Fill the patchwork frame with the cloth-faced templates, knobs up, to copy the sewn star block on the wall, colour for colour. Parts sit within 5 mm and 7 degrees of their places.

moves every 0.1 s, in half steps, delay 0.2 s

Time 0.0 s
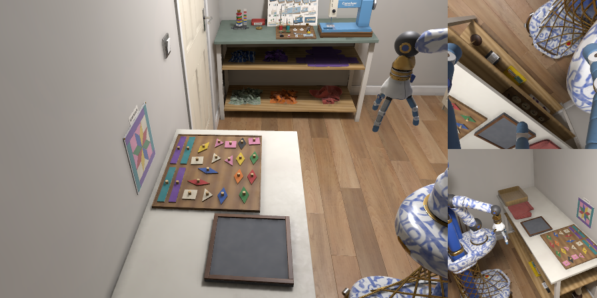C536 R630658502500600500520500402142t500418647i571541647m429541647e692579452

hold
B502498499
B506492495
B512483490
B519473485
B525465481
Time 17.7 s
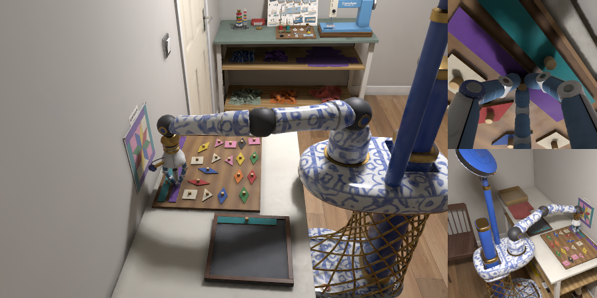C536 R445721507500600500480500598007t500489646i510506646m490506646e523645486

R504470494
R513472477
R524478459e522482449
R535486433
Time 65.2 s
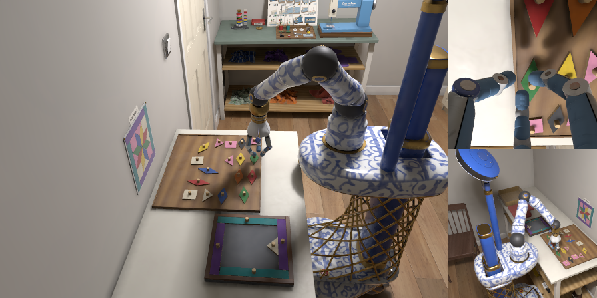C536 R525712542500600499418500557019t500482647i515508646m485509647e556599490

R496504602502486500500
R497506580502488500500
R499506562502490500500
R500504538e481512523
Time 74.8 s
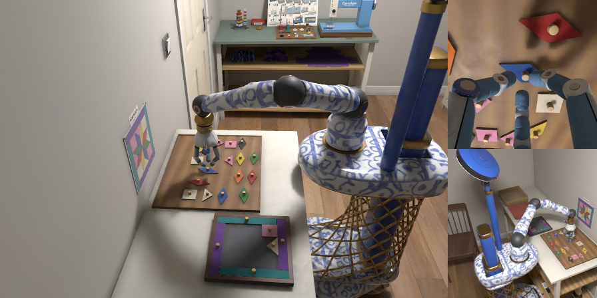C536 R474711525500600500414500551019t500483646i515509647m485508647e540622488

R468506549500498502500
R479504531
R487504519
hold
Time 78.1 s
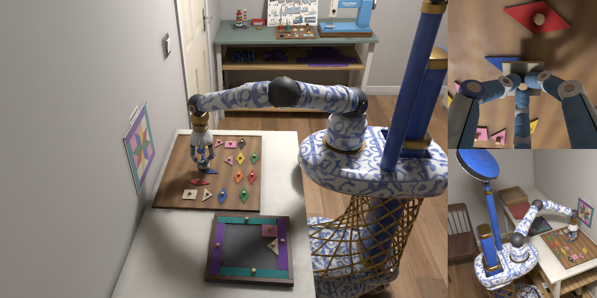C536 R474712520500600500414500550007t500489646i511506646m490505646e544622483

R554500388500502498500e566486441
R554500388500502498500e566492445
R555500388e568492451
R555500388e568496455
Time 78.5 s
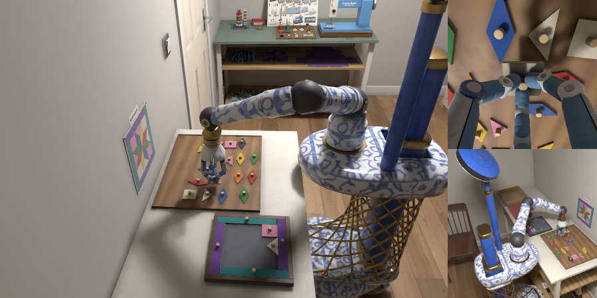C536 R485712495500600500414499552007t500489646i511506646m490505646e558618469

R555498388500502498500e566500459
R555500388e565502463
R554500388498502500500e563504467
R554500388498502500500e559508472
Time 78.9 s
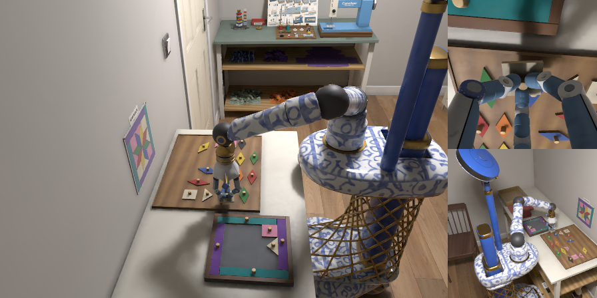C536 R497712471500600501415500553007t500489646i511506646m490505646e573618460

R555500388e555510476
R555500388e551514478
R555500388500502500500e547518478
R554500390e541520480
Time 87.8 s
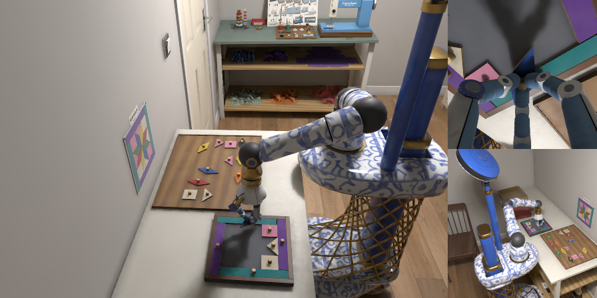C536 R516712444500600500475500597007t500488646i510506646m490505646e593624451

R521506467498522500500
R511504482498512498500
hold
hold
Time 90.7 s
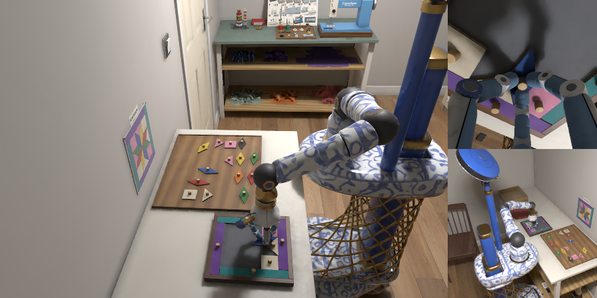C536 R522720434500600500498500600013t500485646i513507646m488507646e597629449

R498470510t500499500m498501500
R495472528500498500500
R492478552500496500500e500478508
R487486581500494500500e494476510
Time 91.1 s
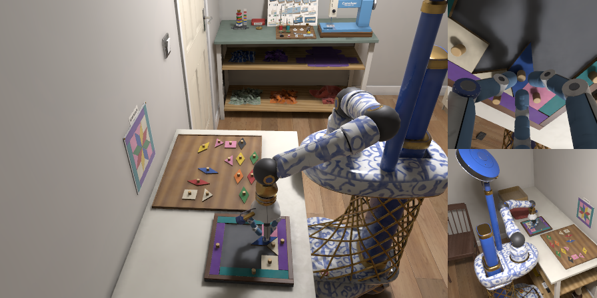C536 R522715435500600500498500600017t500484646i514508646m486508646e598627449

R484490605502492500500e484472513
R481494623502492500500e473470517
R479498631500490500500e463472520
R479500633500490500500m500501501e453474522
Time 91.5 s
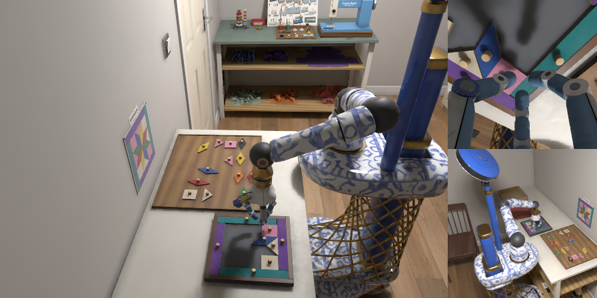C536 R520712454500600500492500600018t500483646i515509646m485508646e595619453

R479500635502492500500e445476524
R481498633502492500500e439480528
R481498633502490500500e433484533
R479500633502490500500e427486537
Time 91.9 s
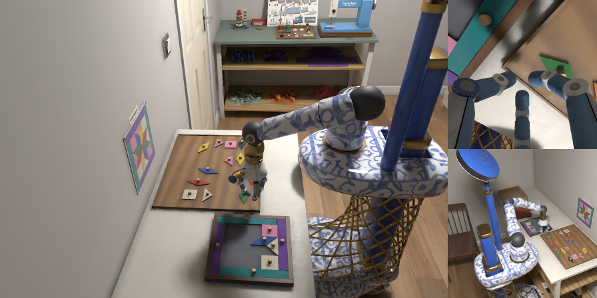C536 R516712479500600499487501599019t500483646i515509646m485509647e586615457

R479500633502490500500e422488545
R481500633502490500500e420492551
R483500633502492500500e422496555
R483500621502492500500e426500555
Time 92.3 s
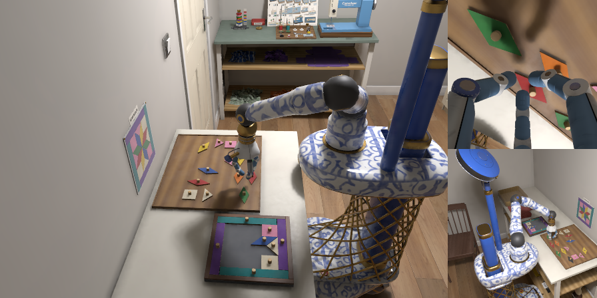C536 R512712507500600499480501598019t500483646i515509646m485509647e571611465

R484502607502492500500e434504553
R487506585502494500500e448506546
R491508562502496500500e461508536
R494504540e477506521
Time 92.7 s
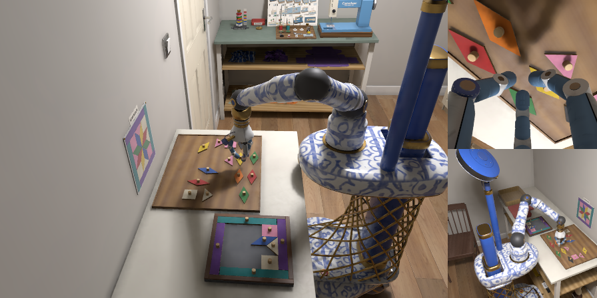C536 R509712532500600499474501596019t500483646i515509646m485509647e555611478

R497502522
R498502510
hold
hold
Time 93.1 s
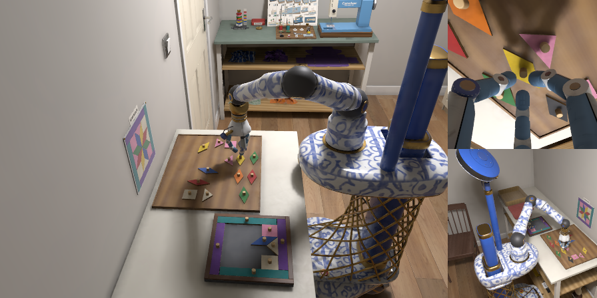C536 R508713542500600500472500596019t500483646i515509646m485509647e549612484

hold
R502512500
R504524500
R502530500
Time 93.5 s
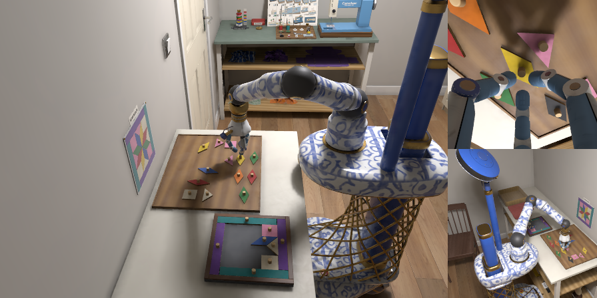C536 R508714542500600500472500596019t500483646i515509646m485509647e548613484

R500528500t500502501i498499501m503498500
R500522500t500504501i497498501m505497500
R500514500t500504500i496498500
Rt500506500i495497500m505497500
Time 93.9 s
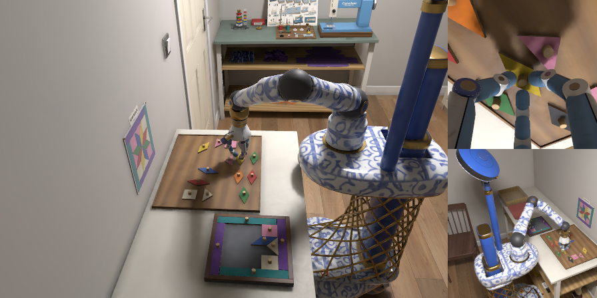C536 R508720542500600500472500596015t500485647i514508647m487508647e546615484

Rt500506500i495497500m505497500
Rt500501499i498499499m502498498
Rt500504497i494497496m507496495
Rt500507495i490494493m511494493
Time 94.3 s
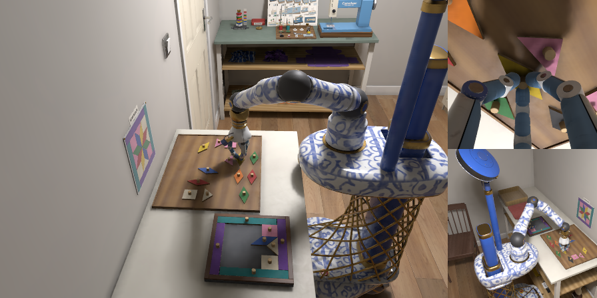C536 R508721542500600500472500596009t500488648i511507648m490506648e546616484

Rt500509495i489493493m512493493
hold
R500490500m511494494
R502480500i489494494
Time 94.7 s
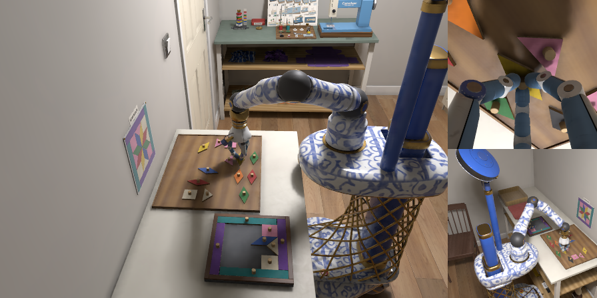C536 R508721542500600500472500596007t500489646i511506646m491506646e546616484

R502472498500498500500e512490494
R502470492500496500500
R503474472500492500500
R506478452500486500500
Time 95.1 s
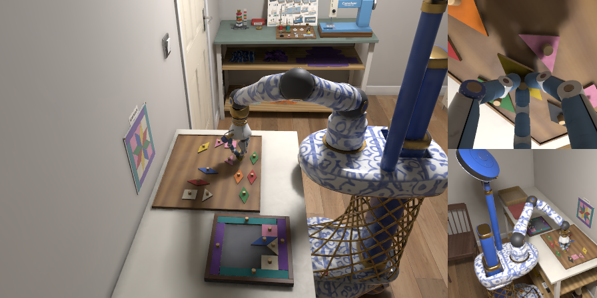C536 R508716542500600500471500596007t500489646i510506646m491506646e548614484

R509484422500478500500
R512490397500472500500e564488451
R515496381500468500500e570492449
R515500375500466500500e572494451
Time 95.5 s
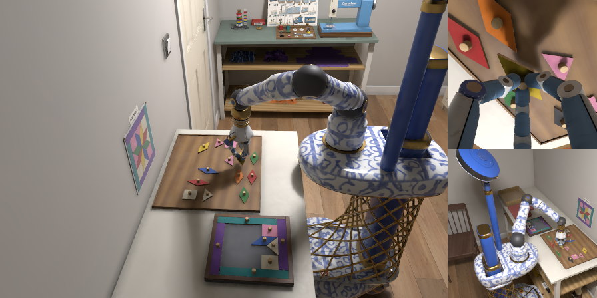C536 R509712529500600500459500591007t500489646i510506646m491506646e555610479

R515500373498464500500e568496459
R515500373498464498500e567498463
R517500373500464498500e563502469
R515500373500464500500e557504472
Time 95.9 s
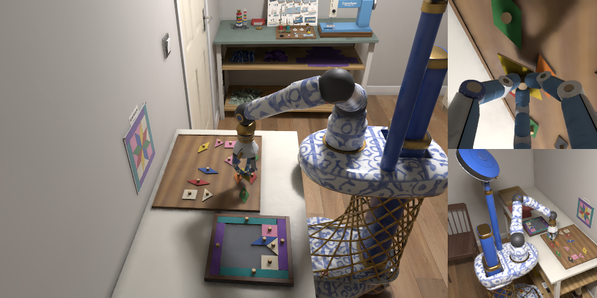C536 R513712500500600500435500576007t500489646i510506646m491506646e574608466

R515500373498464500500e551506476
R515500373498464500500e545510478
R515500373498466500500e539514480
R517500373498464500500e531518481
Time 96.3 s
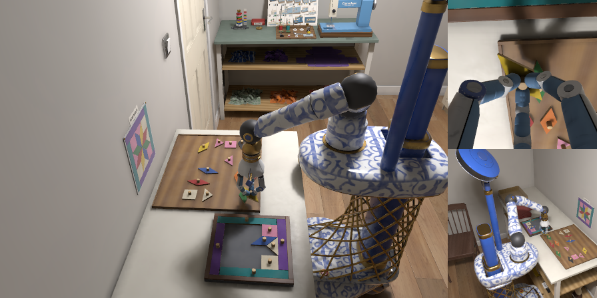C536 R516712473500600501417499556007t500489646i510506646m491506646e586610460

R517500373498464500500e525522481
R515500375498464500500e517526481
R513502385498468500500
R512506399498472500500
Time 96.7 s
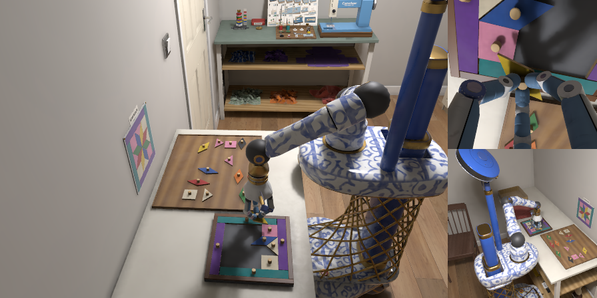C536 R519712446500600501406499533007t500489646i510506646m491506646e592615455

R509506420498478500500
R508506442498484500500
R503504464498490500500
R501504480498494500500
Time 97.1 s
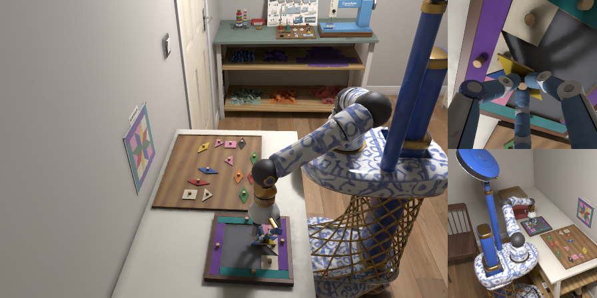C536 R521713429500600501402500518007t500489646i510506646m491506646e592619453

R500502492
hold
hold
hold
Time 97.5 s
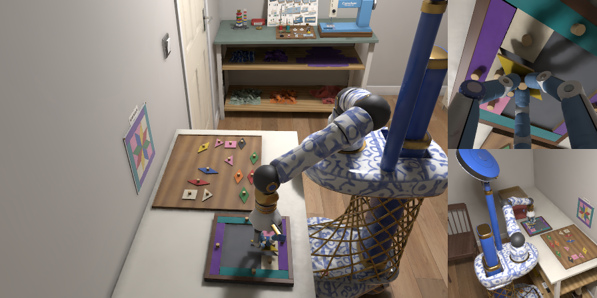C536 R521714425500600500401500514007t500489646i510506646m491506646e591621453

R500500500
R500504500500498500500
R500512502e500512494
R498518502
R500518500
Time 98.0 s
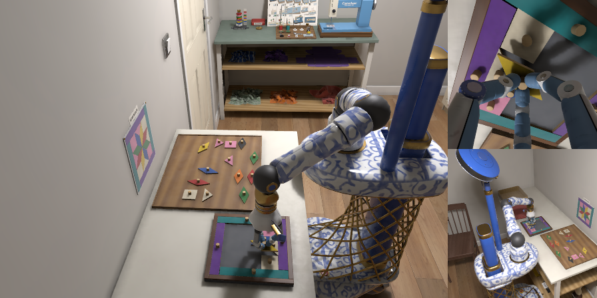C536 R521715425500600500401500513007t500489646i510506646m491506646e591622452

R500516500
R500514500
R500510502
R502506502
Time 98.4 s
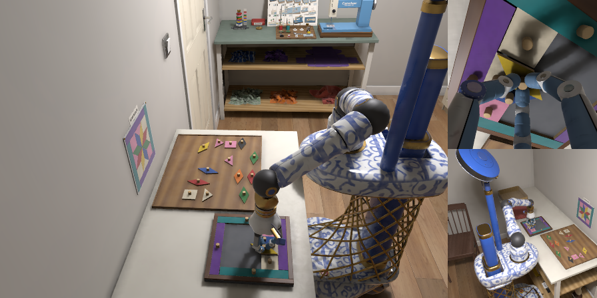C536 R521718425500600500401500513007t500489646i510506646m491506646e591623452

hold
R502502500
hold
hold
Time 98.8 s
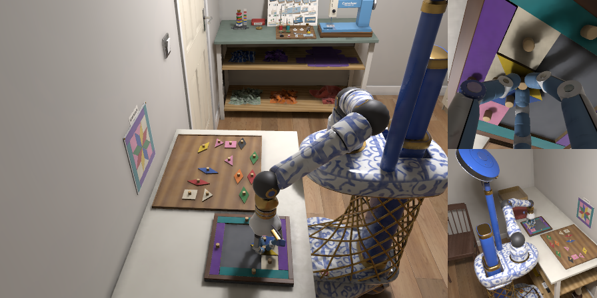C536 R521720425500600500401500513007t500489646i510506646m491506646e591624451

hold
R500500500t500504498i494497497m506497497
R500502500t500499500i499500500m501500500
Ri501500500m499500500
Rt500499500i502501500m499501500
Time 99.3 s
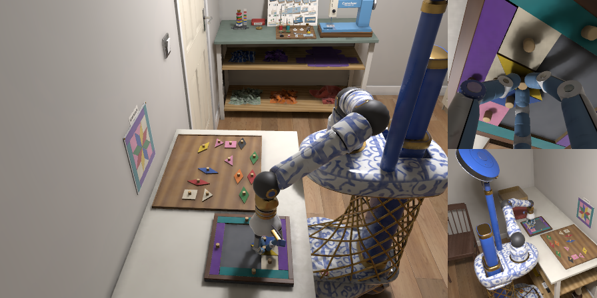C536 R521720425500600500401500513009t500488646i511506647m490506647e591624451

R500500500t500498500m498501500
R500498500t500497500i503502500m497502500
R500490500t500497500i503502500m496502500
R500480502m496502500
R500474504m498501500
R500472508t500499500
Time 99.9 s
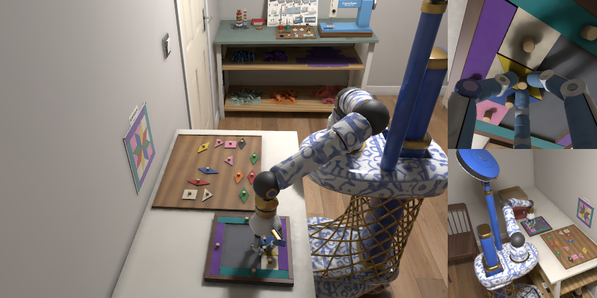C536 R521719425500600500401500513016t500484646i514508647m487508647e591623452

R499474526500502500500
R498478550e506476510
R495486578500504498500
R494490598502506498500
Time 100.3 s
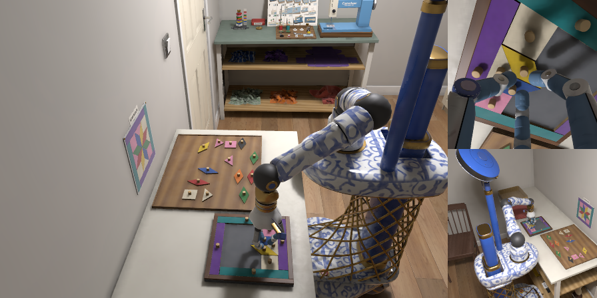C536 R521714428499600500401500513018t500483646i515509647m485508647e592619453

R493494614502508500500e495462522
R495498622502508500500e491464522
R495500624502508500500e483466525
R493500624502508500500e475470527
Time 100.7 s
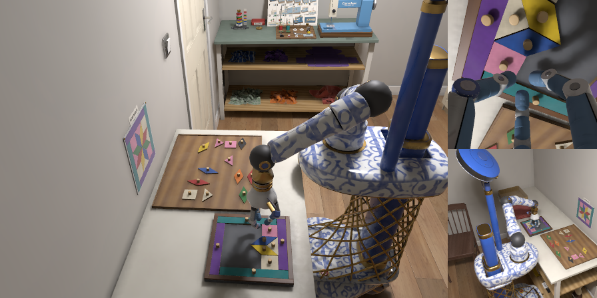C536 R520712450500600500402500518019t500483646i515509647m485508647e591610459

R493498624502508500500e469472529
R493498624502508500500e463476532
R493500626502508500500e457478532
R493500624502508500500e453482534
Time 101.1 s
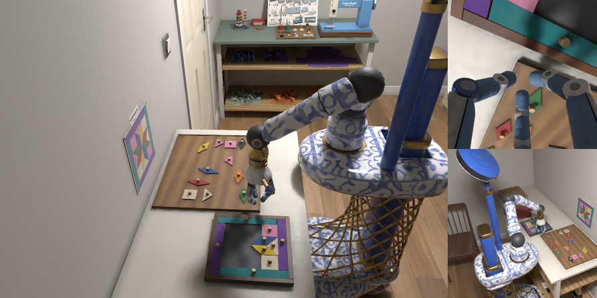C536 R520712473500600500403500523019t500483646i515509647m485508647e587605464

R495502614502508500500e451488532
R496504600502506500500e453494530
R497506578500506500500e461498526
R496506560
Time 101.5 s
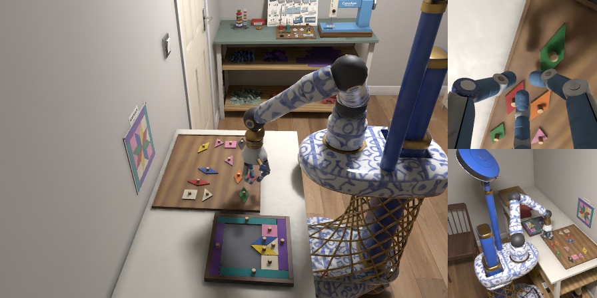C536 R519712501500600500404500529019t500483646i515509647m485508647e575600473

R498506538502502500500
R499504522
hold
hold
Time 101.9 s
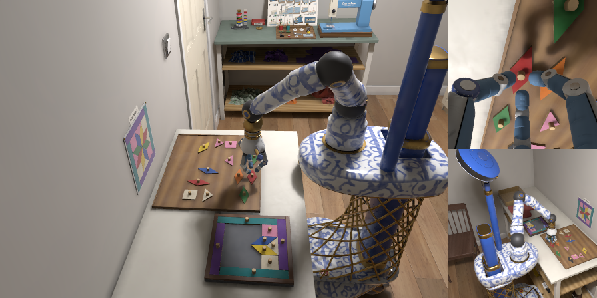C536 R518713513500600500405500531019t500483646i515509647m485508647e570600476

hold
R500512500
R500524502
R500530502
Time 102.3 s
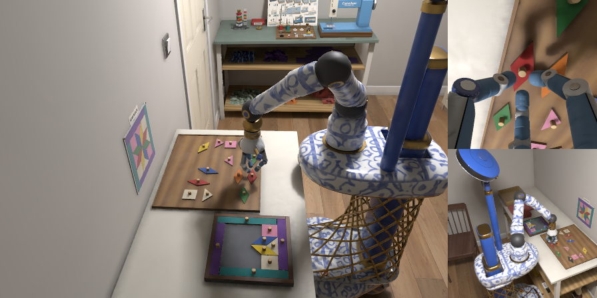C536 R518714513500600500405500531019t500483646i515509647m485508647e569600476

R500528500t500502500i498499500m503499500
R500520500t500505500i496497500m504498500
R500512500m504497500
R500506500t500505500i495497500m505497500
